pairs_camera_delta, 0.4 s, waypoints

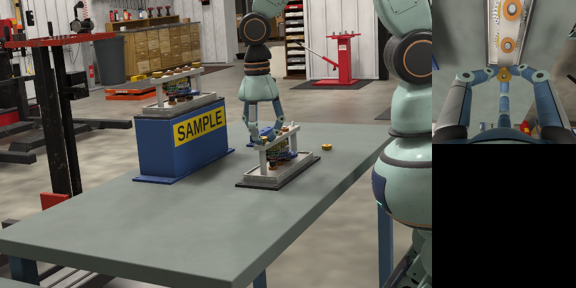R 107 -16 1426, 8 97 23, 59 14 -80, 22, tips 0 -19 146, 17 9 146, -16 10 146. Base. Camera 438, -8 -97 -23

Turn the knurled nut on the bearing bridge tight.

rotation rx=+4.0 ry=+53.0 rz=+12.5 grip=-15 thumb thumb_x=+0 thumb_y=+12 thumb_z=-5 index index_x=-16 index_y=-7 index_z=-8 middle middle_x=+14 middle_y=-11 middle_z=-8 | base forward=+0 left=+0 turn_left=+0.0
